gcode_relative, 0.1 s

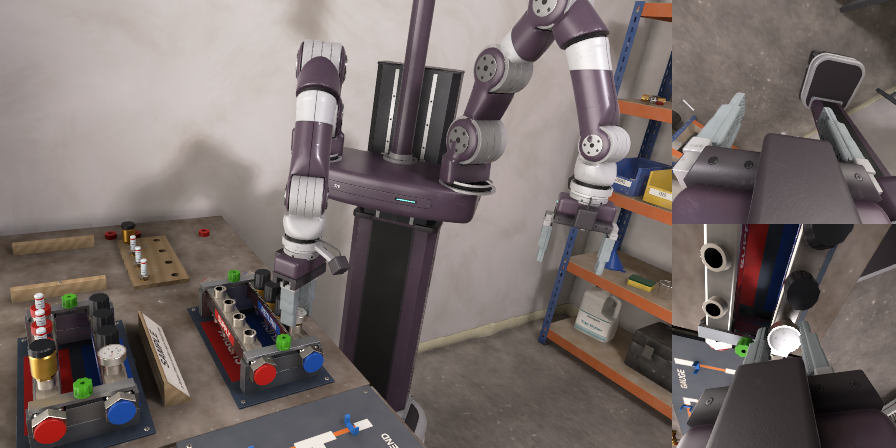R 489 -29 107, 0 0 -100, -98 20 0, 38. L 239 417 227, 0 0 -100, 0 -100 0, 94. Base. Camera 1235 276 600, -88 -30 -36, -35 93 10

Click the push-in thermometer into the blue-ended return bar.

T1 G91 G1 X0.2 Y-0.3 Z-3.3 A0.0 B0.0 C0.0 S28.3
